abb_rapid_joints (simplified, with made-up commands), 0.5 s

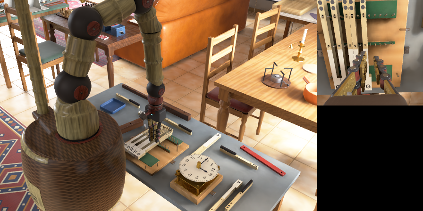R joints 0 19 47 107 0 6 -8, 419 3 90, 0 0 -100, 15 -99 0, 16. Torso joints 342. Base. Camera -384 -969 1095, 54 64 -54, 77 -64 2
MoveAbsJ [-0.2,19.4,47.1,107.1,-0.5,6.1,-8.0], v10, fine, tool0;
g_MoveTo 15.5;
Set_torso [342.1];
Set_base [0.0,0.0,0.0];

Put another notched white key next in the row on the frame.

MoveAbsJ [13.8,15.1,43.0,108.2,-0.5,13.7,8.7], v300, fine, tool0;
g_MoveTo 27.5;
Set_base [0.1,0.0,0.0];
